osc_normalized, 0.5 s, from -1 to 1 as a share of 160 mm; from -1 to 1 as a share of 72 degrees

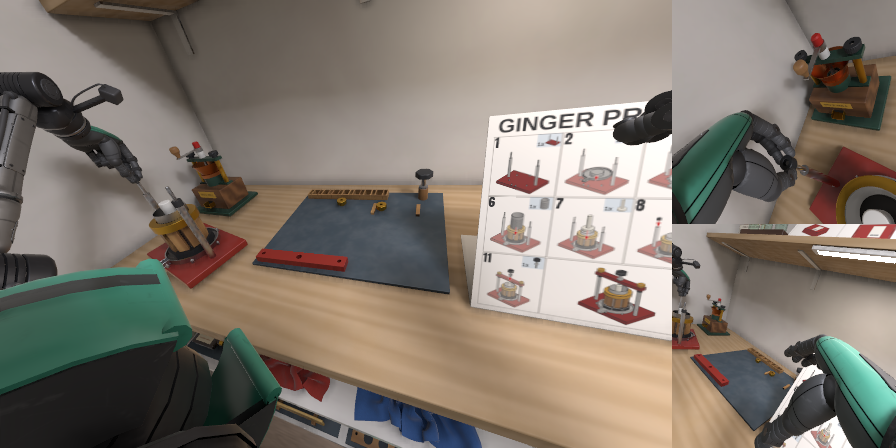R 374 1 272, -4 64 -77, 49 68 54, 96, tips 15 -12 123, 21 106 124, 4 106 125, -13 107 122, -28 104 102. L 159 822 227, 0 3 -100, -32 -95 -3, 10, tips 15 -35 124, 24 -60 125, 5 -60 125, -10 -42 56, -22 -42 51. Base. Head 46 26. Camera 169 66 366, 51 64 -57, 70 -70 -17

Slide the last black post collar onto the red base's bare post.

[0.000, 0.000, 0.000, 0.000, 0.000, 0.000, -1.00, 0.000, 0.000, 0.000, 0.000, 0.000, 0.000, 0.000, 0.000, 0.000, 0.000, 0.000, 0.000, 0.000, 0.000, 0.000, 0.005, 0.002, -0.168, 0.010, 0.001, 0.000, 1.00, 0.000, 0.000, 0.000, 0.000, 0.000, 0.000, 0.000, 0.000, 0.000, 0.000, 0.000, 0.000, 0.000, 0.000, 0.000, 0.000, 0.000, 0.000, 0.000, 0.000]
